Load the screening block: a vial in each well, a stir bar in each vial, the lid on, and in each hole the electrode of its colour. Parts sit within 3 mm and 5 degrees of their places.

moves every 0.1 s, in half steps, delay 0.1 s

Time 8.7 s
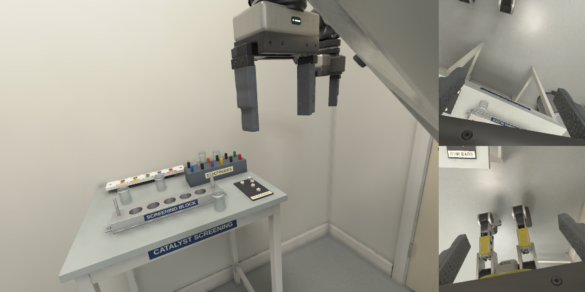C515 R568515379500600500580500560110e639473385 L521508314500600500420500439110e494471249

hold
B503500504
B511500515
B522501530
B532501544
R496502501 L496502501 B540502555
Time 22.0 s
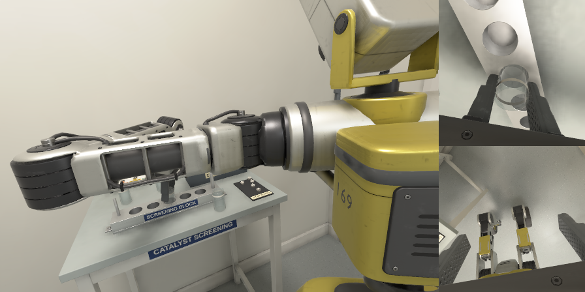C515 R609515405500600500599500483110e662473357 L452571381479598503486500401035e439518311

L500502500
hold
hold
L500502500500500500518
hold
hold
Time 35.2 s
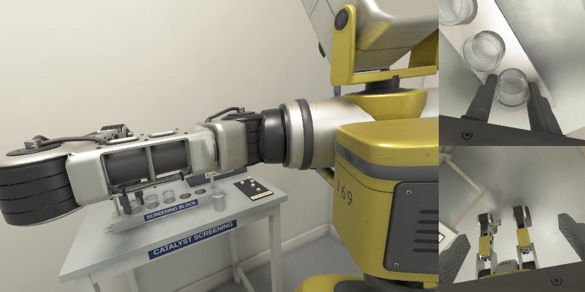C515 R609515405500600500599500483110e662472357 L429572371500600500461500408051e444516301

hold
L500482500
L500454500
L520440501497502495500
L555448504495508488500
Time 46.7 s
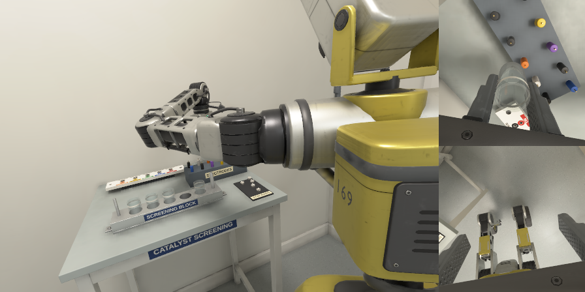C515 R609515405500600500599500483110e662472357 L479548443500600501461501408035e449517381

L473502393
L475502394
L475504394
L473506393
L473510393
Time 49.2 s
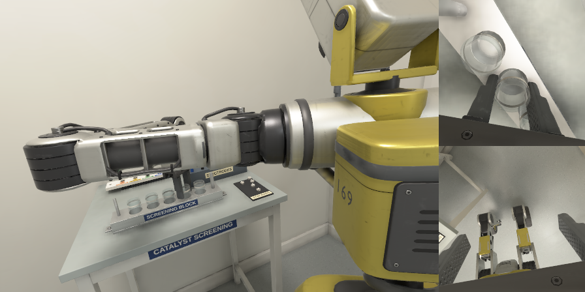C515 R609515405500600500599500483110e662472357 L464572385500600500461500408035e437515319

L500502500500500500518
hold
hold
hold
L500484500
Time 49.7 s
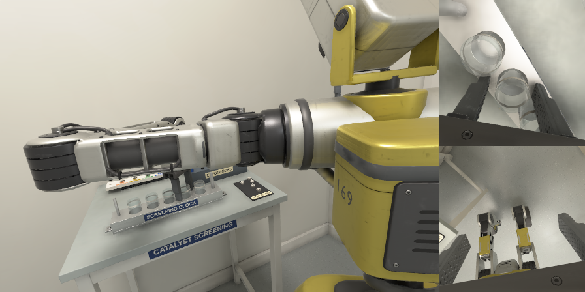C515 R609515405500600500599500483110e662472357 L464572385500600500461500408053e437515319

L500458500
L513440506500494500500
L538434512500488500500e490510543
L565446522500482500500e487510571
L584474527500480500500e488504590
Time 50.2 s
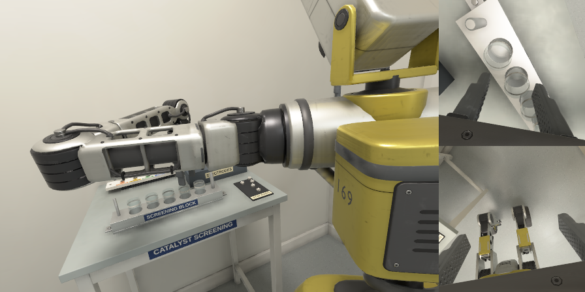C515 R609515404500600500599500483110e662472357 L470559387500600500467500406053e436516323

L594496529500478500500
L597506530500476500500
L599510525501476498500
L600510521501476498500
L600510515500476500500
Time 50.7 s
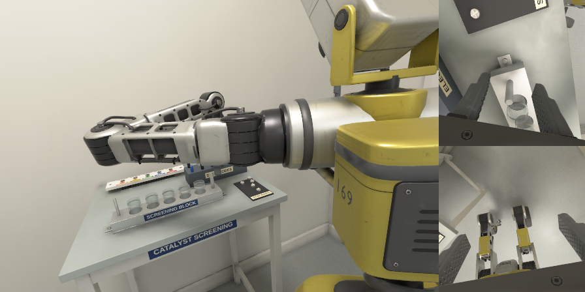C515 R609515405500600500599500483110e662472357 L496558395500600500488500401053e436517352

L600510506500476500500
L596522499501476498500e555506602
L588540497501478498500
L563552496501484498500
L530554498501490498500
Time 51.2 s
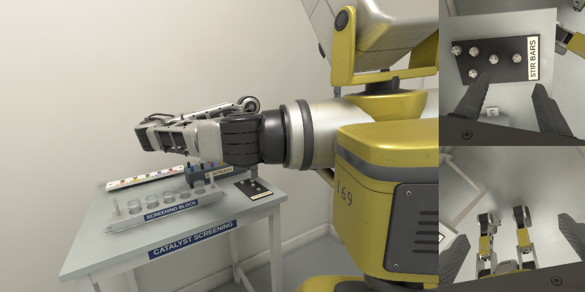C515 R609515405500600500599500483110e662472357 L522566395499600500509500400053e450520383

L509540498501494498500
L502518499
L500504500
hold
hold
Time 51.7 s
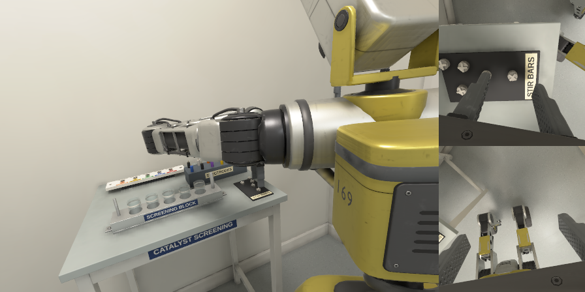C515 R609515405500600500599500483110e662472357 L524573395500600500513500401053e453524385

hold
L500500500500500500472
hold
hold
hold
hold
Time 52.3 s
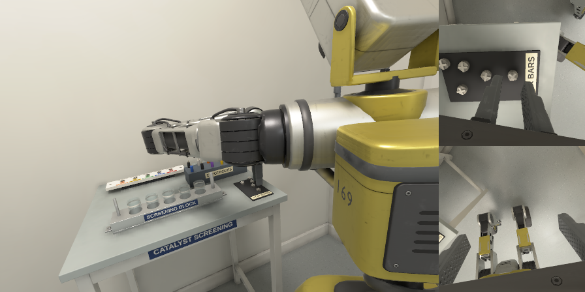C515 R609515405500600500599500483110e662472357 L524573395500600500513500401025e453524385

L500506500
L501514498
L501522498
L501524498
L500522500
L499516502
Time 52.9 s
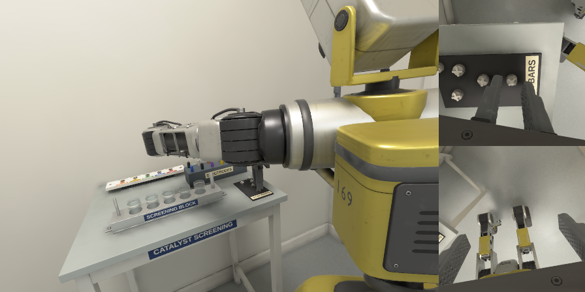C515 R609515405500600500599500483110e662472357 L525577395500600500513500401025e453526385

L500508500
hold
hold
L500500500500500500497
L500500500500500500496
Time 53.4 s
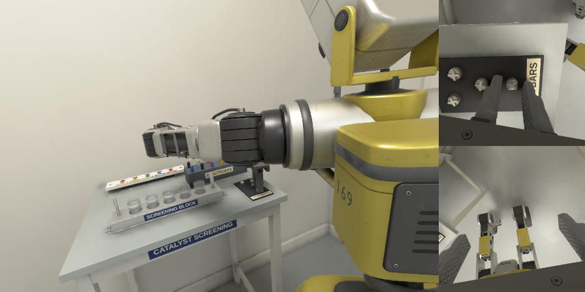C515 R609515405500600500599500483110e662472357 L524579395500600500513500401024e453527385

hold
L500500500500500500497
hold
L500500500500500500497
hold
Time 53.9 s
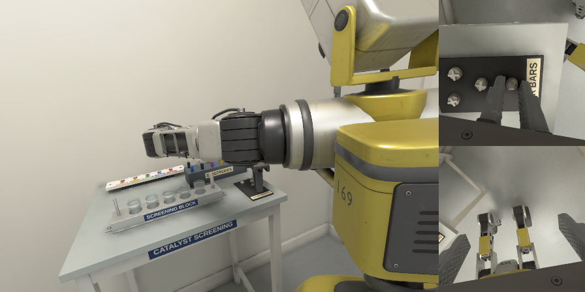C515 R609515405500600500599500483110e662472357 L524579395500600500513500401015e453527385

L500500500500500500497
hold
hold
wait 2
L500490500
L500470500
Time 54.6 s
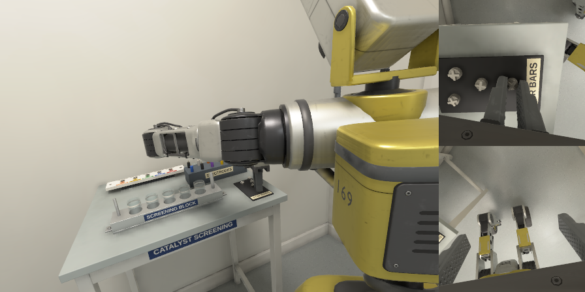C515 R609515405500600500599500483110e662472357 L524579395500600500513500401013e453527385

L498444499
L498420501
L483414502
L456424503
L429448503
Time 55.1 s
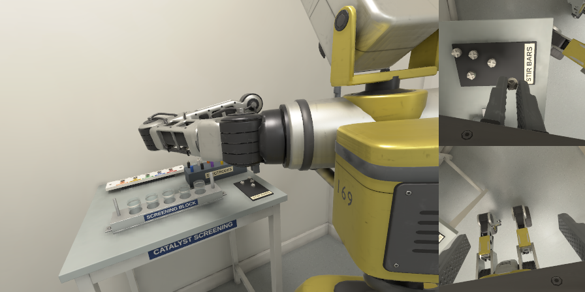C515 R609515405500600500599500483110e662472357 L522560395500600501513500401013e452520385

L412474505
L404492501
L401500492
L401502484
L402500478
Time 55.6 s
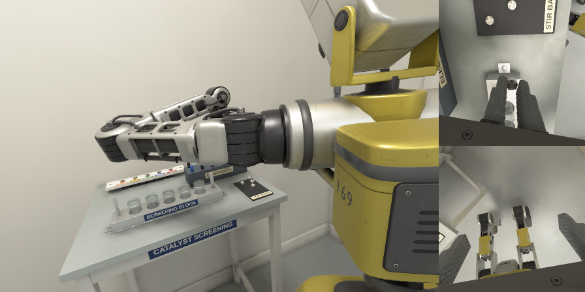C515 R609515405500600500599500483110e662472357 L496555395501600500513500401013e438518359

L405500474
L406504472499500502500e496498391
L408514471e506504402
L416528473
L439536479
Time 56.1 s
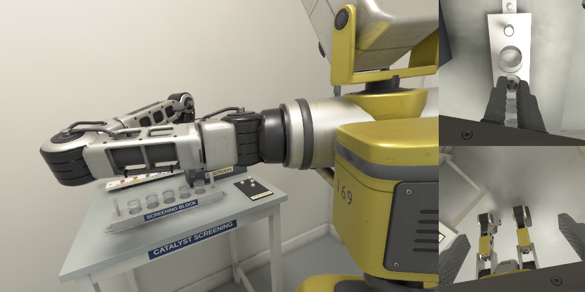C515 R609515405500600500599500483110e662472357 L470557387501600500513500401013e435516328

L472536490
L492526498
L500512500
hold
L500500500
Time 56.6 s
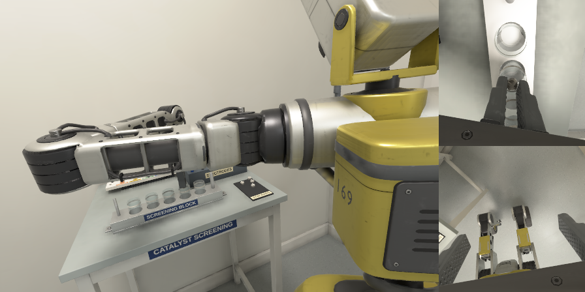C515 R609515405500600500599500483110e662472357 L464564385500600500513500401013e437515319

hold
hold
L504500501
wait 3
L504498499
L508498500
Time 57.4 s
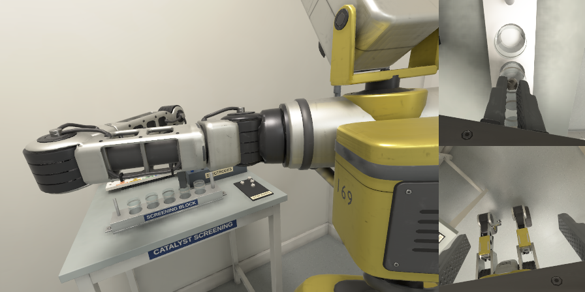C515 R609515405500600500599500483110e662472357 L465564385500600500513500401013e437515319

hold
hold
hold
L500500500499500502500
L498500499497500503500
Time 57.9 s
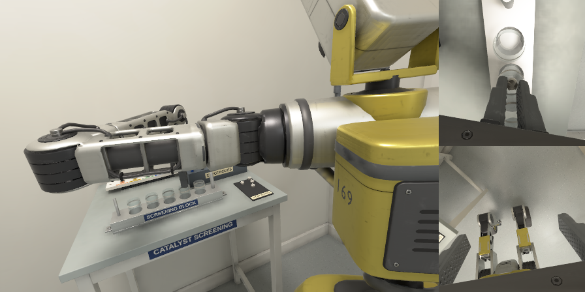C515 R609515405500600500599500483110e662472357 L466564385500600500513500401013e437515319

L500500500500500500500
L500500500503500497500
L500500500
hold
hold
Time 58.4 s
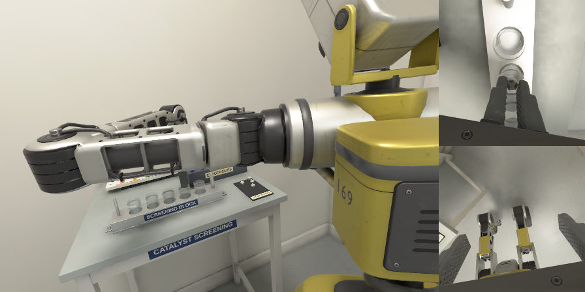C515 R609515404500600500599500483110e662472357 L465564385500600500513500401013e437515319

hold
L500500500500500500512
hold
hold
hold
L502496501
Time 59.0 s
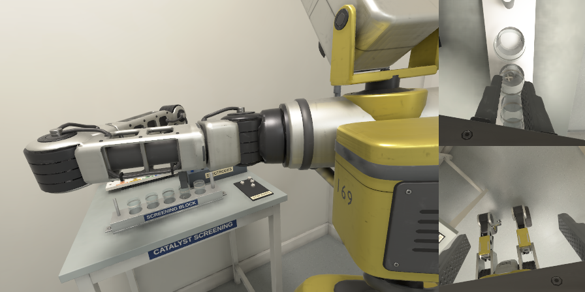C515 R609515405500600500599500483110e662472357 L466564386500600500513500401025e437515319

L513480506500498500500
L529464516500494500500
L554464529500492500500
L578476542500490500500
L587488546500490500500
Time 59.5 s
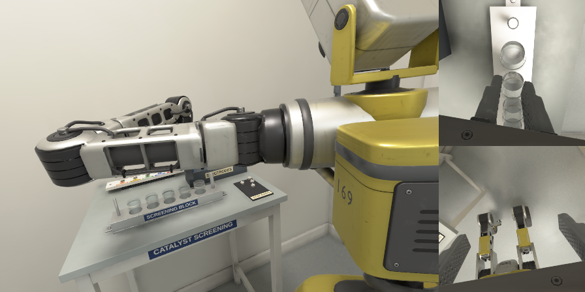C515 R609515404500600500599500483110e662472357 L472558389500600501517501401025e435515328

L589496547500488500500
L589500547498488499500
L590504549500488500500
L589514547500488500500
L584528543501488498500e544510597
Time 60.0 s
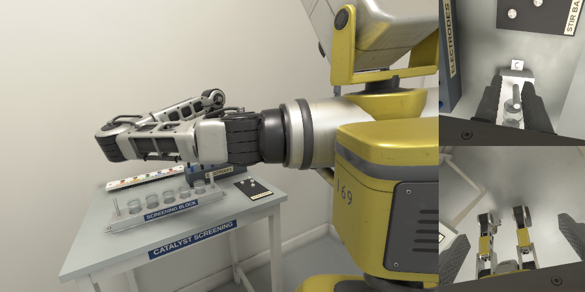C515 R609515405500600500599500483110e662472357 L497556402500600500527500404025e439518363

L565552534501488498500e536508566
L543572524502490499500e527520538
L522574512502492499500e509524513
L505564503500494500500
L500546500
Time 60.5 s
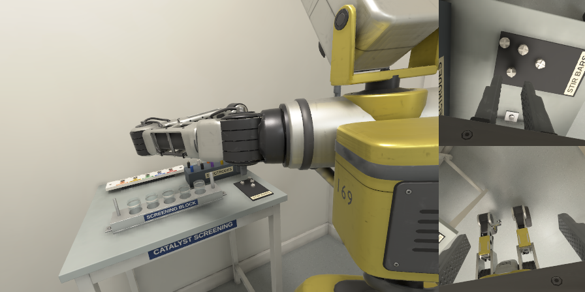C515 R609515405500600500599500483110e662472357 L513571410500600500537500407025e448523379

L500532500
L498516499
L498504499
hold
hold
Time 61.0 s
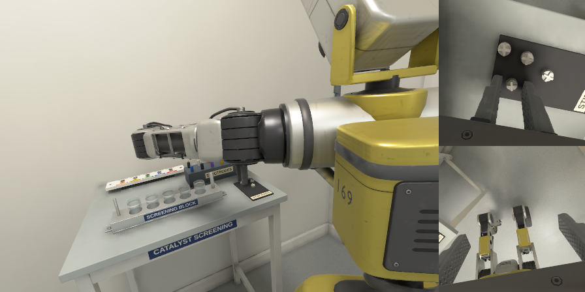C515 R609515405500600500599500483110e662472357 L513579410500600500538500408025e448525379

L500500500500500500497
hold
hold
L500500500500500500497
hold
L500500500500500500497
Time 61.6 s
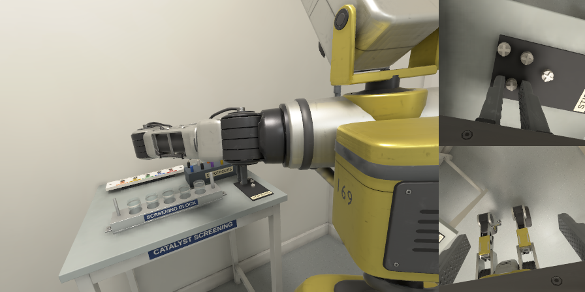C515 R609515405500600500599500483110e662472357 L513579410500600500538500408019e448525379

hold
L500500500500500500497
hold
L500500500500500500497
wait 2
L500500500500500500496
L500500500500500500509
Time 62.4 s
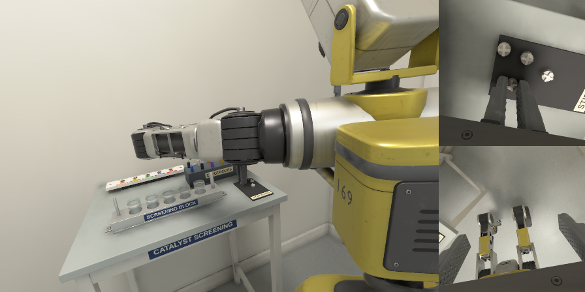C515 R609515405500600500599500483110e662472357 L513579410500600500538500408013e448525379

hold
hold
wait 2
L500480500
L500454500
L497428497
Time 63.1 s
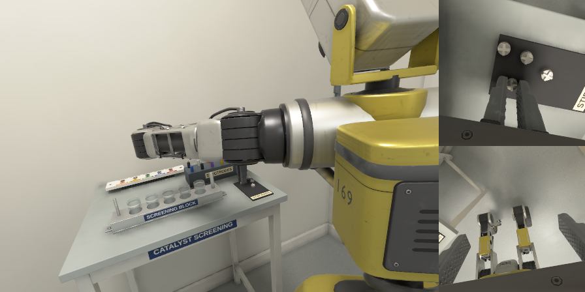C515 R609515405500600500599500483110e662472357 L513577410500600500538500408013e448525379

L488414492
L462424481
L434444468
L416466459
L411482455
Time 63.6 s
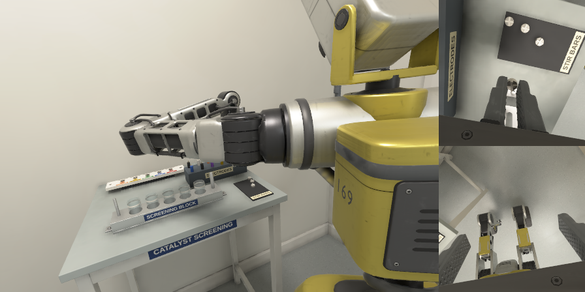C515 R609515405500600500599500483110e662472357 L504558406500600500538500408013e443519371

L409492453
L409496453
L409498455e487496380
L409500455e499502388
L409502455
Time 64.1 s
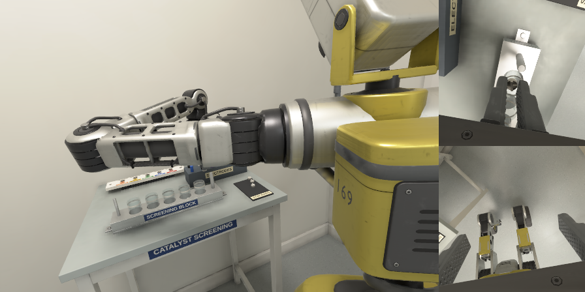C515 R609515405500600500599500483110e662472357 L479555393500600500538500408013e435516338

L411506455
L414520458
L425532463e520504425
L454536477e514506456
L482534491
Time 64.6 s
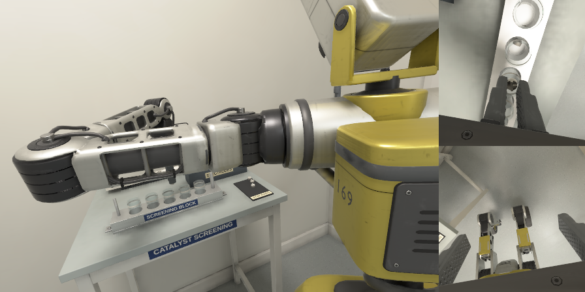C515 R609515404500600500599500483110e662472357 L455559382500600500538500408013e439516312

L496522499
hold
hold
hold
L500500500500500500512
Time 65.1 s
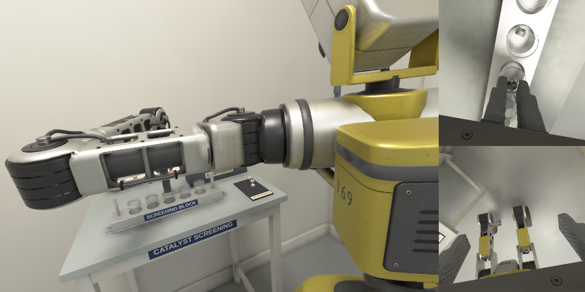C515 R609515405500600500599500483110e662472357 L453564381500600500538500408013e440516310

hold
hold
hold
L510488503500498500500
L525466509500494500500
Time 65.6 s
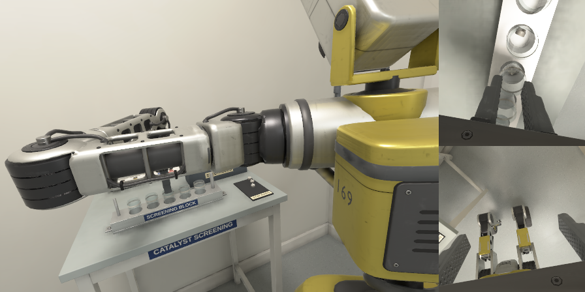C515 R609515405500600500599500483110e662472357 L453564381500600500538500408025e440516310

L549460517500490500500
L580470528500486500500
L596484534500482500500
L602494536501480498500
L602498536501480498500
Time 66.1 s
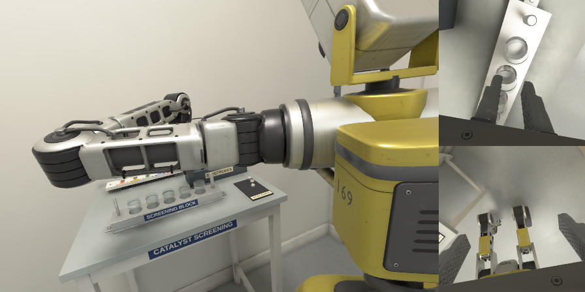C515 R609515405500600500599500483110e662472357 L472556387499600500550501413025e436515324

L603500534500480500500
L602502536500478500500
L602504536501478498500
Re499500502 L602508536501478498500e542510629
L600516535501480498500
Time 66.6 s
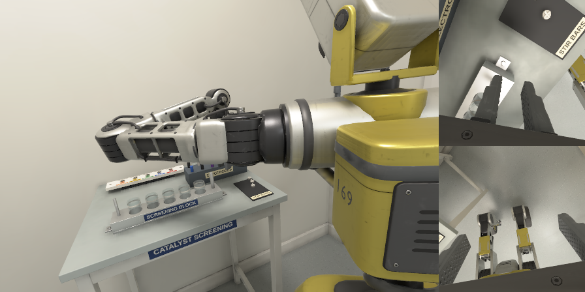C515 R609515405500600500599500483110e662472357 L501557397500600500566500425025e438518359

L591532533500480500500
L578556525500480500500
L554570517501484498500
L523574508501488498500
L501564502501492498500
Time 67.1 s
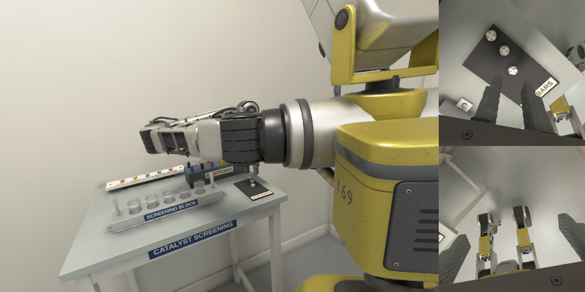C515 R609515405500600500599500483110e662472357 L521570404499600500577500437025e452523384

L498546499
L498526499
hold
L500500500
hold
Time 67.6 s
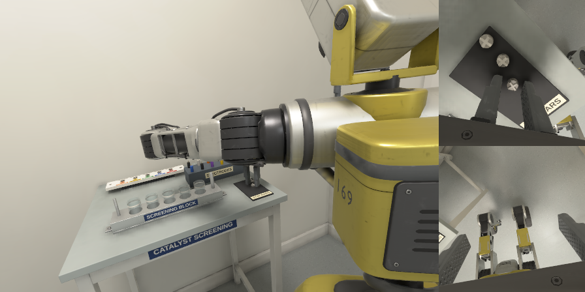C515 R609515405500600500599500483110e662472357 L521579404500600500579500439025e452527383

hold
L500500500502500501497
L500500500500500500496
hold
L500500500500500500497
hold
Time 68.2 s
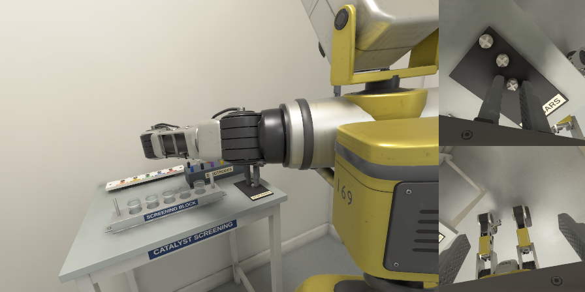C515 R609515405500600500599500483110e662472357 L521579404500600500579500439018e452527383

L500500500500500500497
hold
L500500500500500500497
hold
hold
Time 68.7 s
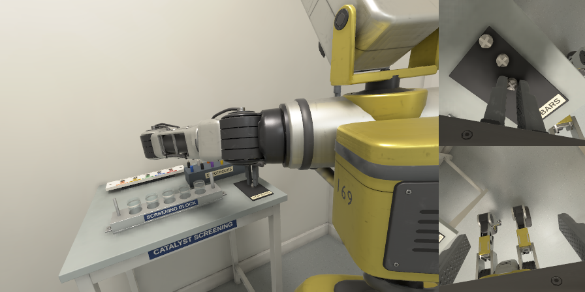C515 R609515405500600500599500483110e662472357 L521579404500600500579500439013e452527383

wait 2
L500476500
L498448499
L494422498e498466501
L485406496
L457418484
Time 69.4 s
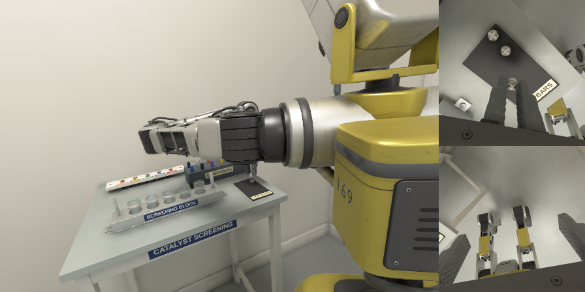C515 R609515405500600500599500483110e663472358 L520565403500600500579500439013e452523384

L424446473
L404472466
L396492462
R500500500 L396500462
L396500464e472496366
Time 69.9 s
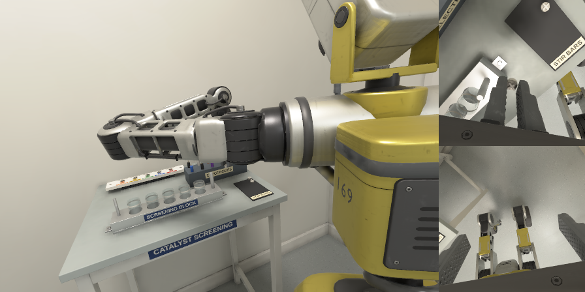C515 R609515405500600500599500483110e663472358 L497555395501600500579500439013e439517361

L396500464e488498368
L396500464e499500373
L396500464e510502387
L396500462e519494398
L396500462499500502500e525480407
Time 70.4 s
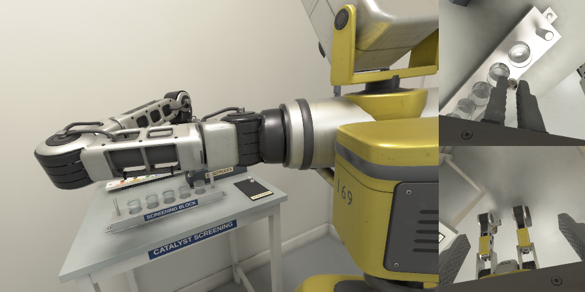C515 R609515405500600500599500483110e662472357 L468555385501600500579499439013e436516325

L398502464
L403516468
L413530470
L448538480
L481540493e505506491
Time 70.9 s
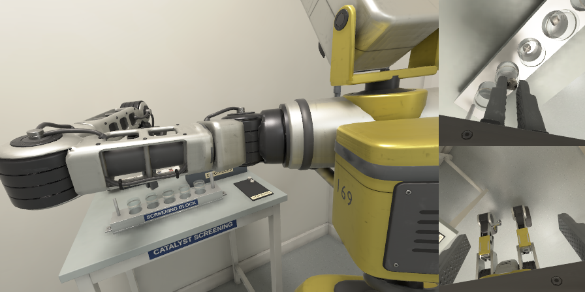C515 R609515405500600500599500483110e662472357 L442560376501600500579500439013e442513305

L498526501e500506500
Le499502502
hold
hold
L503500503
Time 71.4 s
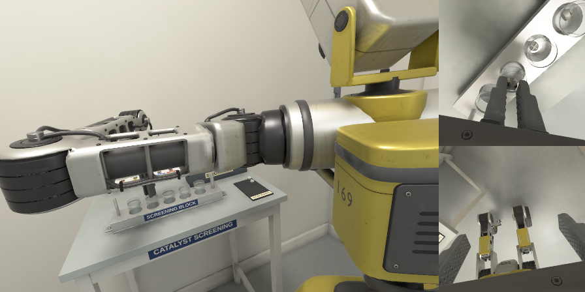C515 R609515405500600500599500483110e662473357 L441564376500600500579500439013e443514304

L507500506
L505498505
hold
L500500500
hold
L500500500500500500512
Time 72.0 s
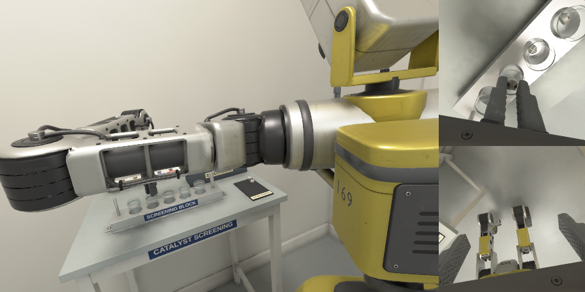C515 R609515405500600500599500483110e662473357 L442564377500600500579500439013e442514305

hold
hold
hold
L502498501
L512480508500498500500
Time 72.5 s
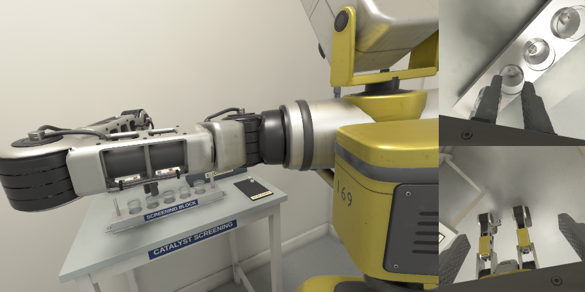C515 R609515405500600500599500483110e662473357 L442564377500600500579500439025e442514305

L529462516500496500500
L556464530500496500500
L578476542500494500500e476504558
L587488546500492500500
L588496549500492500500
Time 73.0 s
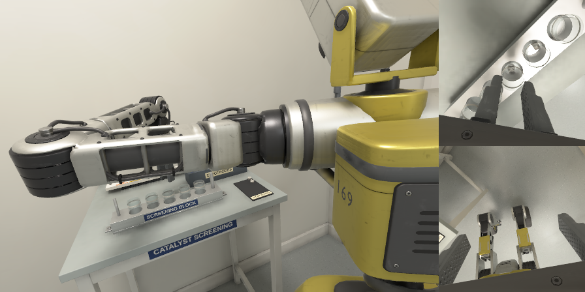C515 R609515405500600500599500483110e662473357 L456556384500600500582500442025e439514313

L590500549500492500500
L590500549501492498500
L590500549501492498500
L591500547500492500500
L590500549500492500500
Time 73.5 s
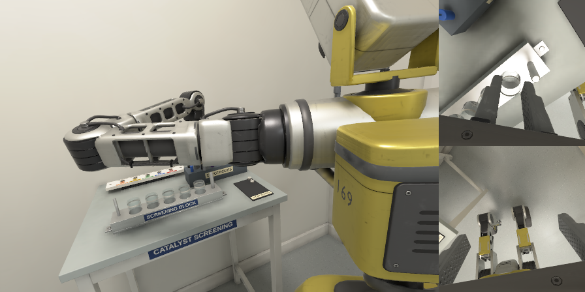C515 R609515405500600500599500483110e662473357 L481556398500600500586500449025e435515341

L590502549501490498500
L588504549501490498500e538514614
L588508549500492500500e546508606
L589516547502494501500e556512598
L585526546502492499500
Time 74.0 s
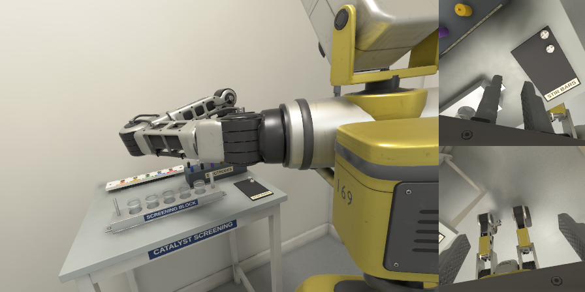C515 R609515405500600500599500483110e662472357 L507557411499600500590500456025e444520374

L569550537501492498500
L549570526500494500500
L524572513500496500500
L505564503501496498500
L500548500
